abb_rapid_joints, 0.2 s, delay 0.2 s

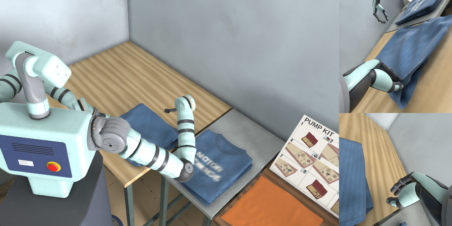R joints 1 54 18 113 77 -87 36, 432 -462 122, 4 0 -100, 100 -3 4, 14, tips 12 26 105, 17 53 105, 3 52 105. L joints 86 24 -98 110 51 -59 88, 355 -100 50, 0 0 -100, -56 83 0, 0, tips 13 -30 105, 18 -42 106, 4 -42 106. Torso joints 261. Base. Camera -644 -475 1174, 72 5 -69, 11 -99 5
T_ROB_R: MoveAbsJ [0.9,53.6,18.1,112.6,77.1,-87.3,35.7], vmax, fine, tool0;
T_ROB_R: g_MoveTo 14.1;
T_ROB_R: Set_thumb [12.4,25.8,104.5];
T_ROB_R: Set_index [17.4,52.5,105.1];
T_ROB_R: Set_middle [3.2,52.4,105.0];
T_ROB_L: MoveAbsJ [86.1,23.8,-97.6,110.0,50.6,-58.9,87.7], vmax, fine, tool0;
T_ROB_L: g_MoveTo 0.0;
T_ROB_L: Set_thumb [12.6,-30.0,105.3];
T_ROB_L: Set_index [17.5,-42.3,105.5];
T_ROB_L: Set_middle [3.8,-42.5,105.7];
Set_torso [260.6];
Set_base [0.0,0.0,0.0];

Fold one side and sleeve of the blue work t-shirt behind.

T_ROB_R: g_MoveTo 14.4;
T_ROB_R: Set_thumb [13.0,26.3,104.6];
T_ROB_R: Set_index [17.7,52.2,104.8];
T_ROB_R: Set_middle [3.1,52.6,105.1];
T_ROB_L: MoveAbsJ [86.4,25.6,-98.8,109.3,50.1,-53.3,81.5], vmax, fine, tool0;
T_ROB_L: Set_thumb [14.7,-53.7,95.1];
T_ROB_L: Set_index [15.7,-26.0,98.1];
T_ROB_L: Set_middle [4.1,-34.5,101.5];
Set_base [-0.1,-0.1,0.0];
